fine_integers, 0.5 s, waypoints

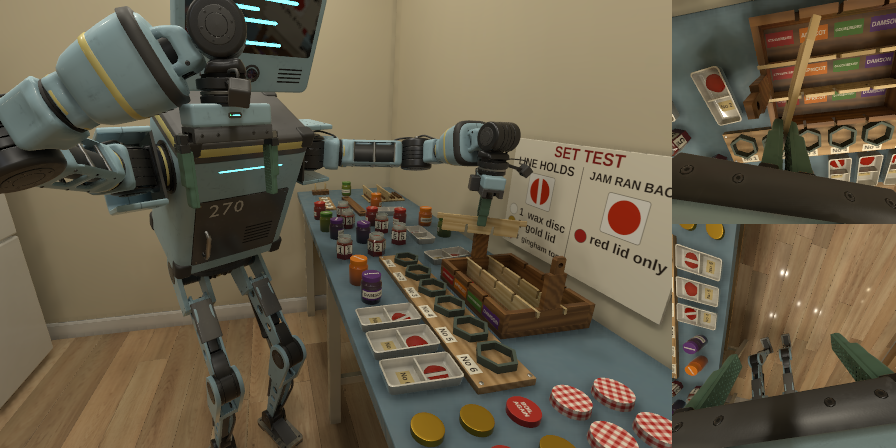R 489 -192 342, 0 0 -100, 0 -100 0, 110. L 556 428 179, -5 -4 -100, 62 -78 -1, 5. Base. Camera 964 -405 460, -72 61 -32, 65 76 -1
48859,-19218,34231,-31410,-3,-24,11000,55642,42844,17863,29475,10347,-1000,488,0,0,0

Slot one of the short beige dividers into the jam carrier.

48810,-19232,34245,-31411,3,-17,11000,59744,43306,16279,27302,14968,-1058,21,-15,5,0
